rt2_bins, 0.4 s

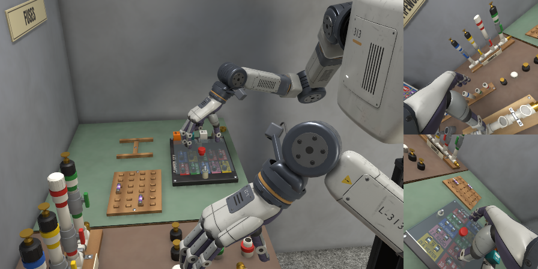R 439 -300 87, -1 4 -100, 97 24 0, 82, tips 15 -4 124, 23 92 125, 6 95 125, -10 40 66, -21 39 59. L 472 298 203, 0 1 -100, -100 0 0, 96, tips 15 12 123, 21 -106 124, 4 -106 125, -13 -107 122, -28 -104 102. Base. Camera 557 707 629, -10 -88 -46, -99 11 0

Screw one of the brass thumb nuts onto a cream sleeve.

0 115 92 137 125 128 116 133 128 141 128 128 115 128 128 115 128 128 128 128 128 128 128 128 128 128 128 128 128 0 128 128 128 128 128 128 128 128 128 128 128 128 128 128 128 128 128 128
